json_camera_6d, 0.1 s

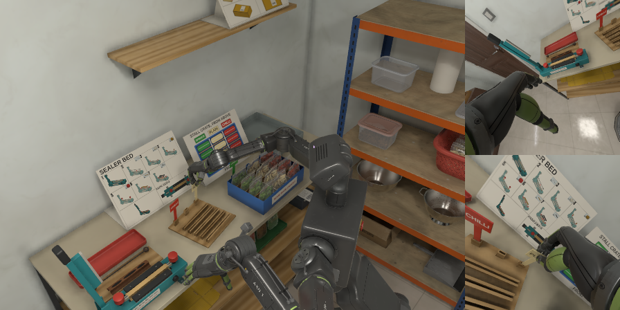R -168 127 1872, -10 74 66, -83 -43 35, 0, tips 15 40 123, 24 51 126, 5 52 125, -9 38 59, -21 40 55. L -65 368 1210, 4 80 60, 93 19 -31, 96, tips 15 12 123, 21 -106 124, 4 -106 125, -13 -107 122, -28 -104 102. Base. Camera 1361, -4 -80 -60
{"right": {"position": [-0.168, 0.127, 1.872], "rotation": [-0.542, 0.514, -0.665, -0.834, -0.425, 0.351], "gripper": 0.000, "thumb": [0.015, 0.040, 0.123], "index": [0.024, 0.051, 0.126], "middle": [0.005, 0.052, 0.125], "ring": [-0.009, 0.038, 0.059], "little": [-0.021, 0.040, 0.055]}, "left": {"position": [-0.065, 0.368, 1.210], "rotation": [0.366, -0.570, 0.736, 0.930, 0.192, -0.314], "gripper": 0.096, "thumb": [0.015, 0.012, 0.123], "index": [0.021, -0.106, 0.124], "middle": [0.004, -0.106, 0.125], "ring": [-0.013, -0.107, 0.122], "little": [-0.028, -0.104, 0.102]}, "base": [0.000, 0.000, 0.000]}

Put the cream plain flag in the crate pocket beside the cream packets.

{"right": {"position": [-0.168, 0.123, 1.869], "rotation": [-0.542, 0.514, -0.665, -0.834, -0.424, 0.352], "gripper": 0.000, "thumb": [0.020, 0.075, 0.103], "index": [0.018, 0.032, 0.115], "middle": [0.005, 0.035, 0.114], "ring": [-0.010, 0.038, 0.059], "little": [-0.021, 0.040, 0.055]}, "left": {"position": [-0.065, 0.367, 1.210], "rotation": [0.366, -0.570, 0.735, 0.930, 0.192, -0.314], "gripper": 0.096, "thumb": [0.015, 0.012, 0.123], "index": [0.021, -0.106, 0.124], "middle": [0.004, -0.106, 0.125], "ring": [-0.013, -0.107, 0.122], "little": [-0.028, -0.104, 0.102]}, "base": [0.000, 0.000, 0.000]}
